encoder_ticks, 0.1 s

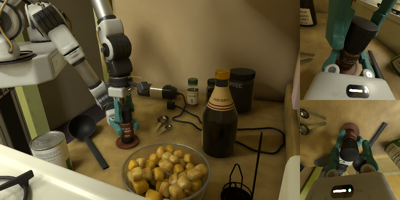R joints -14 41 -32 126 51 27 153, 363 -271 109, -1 0 -100, -53 -85 0, 57. L joints -72 88 -24 86 -2 -76 -156, 366 -277 59, 34 -93 -14, -94 -35 0, 38. Torso joints 721. Camera 372 -884 407, 10 91 -40, 99 -14 -7
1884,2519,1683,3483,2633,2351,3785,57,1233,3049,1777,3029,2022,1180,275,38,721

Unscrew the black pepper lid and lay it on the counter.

1883,2520,1682,3482,2632,2353,3787,17,1232,3049,1777,3030,2022,1180,275,28,721
